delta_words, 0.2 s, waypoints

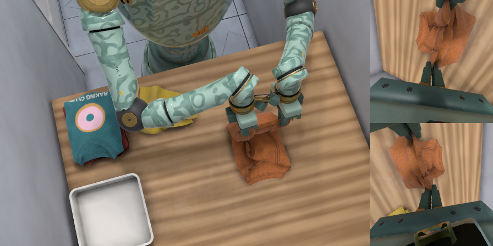R 161 1130 269, 16 92 -35, 23 -38 -90, 5. L 276 1141 302, 10 93 -35, -24 36 90, 5. Base. Camera 1302, -1 97 25, 100 1 0

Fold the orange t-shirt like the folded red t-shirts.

R right 0 close 2 L right 0 close 1 B500500500
